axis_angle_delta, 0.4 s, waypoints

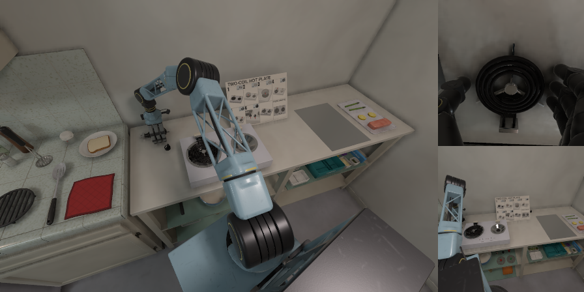R 900 33 23, 1 1 -100, -96 27 -1, 129, tips 0 -77 176, 30 75 178, 0 75 178, -30 75 178. Camera 4 161 841, 54 -36 -76, -55 -83 0

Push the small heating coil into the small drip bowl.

position: 0.0 -0.1 -0.1; rotation: -0.17 0.13 -0.98 0.6; gripper: 10.8; thumb: 0.0 1.2 0.0; index: 0.0 -1.2 0.0; middle: 0.0 -1.2 0.0; ring: 0.0 -1.2 0.0
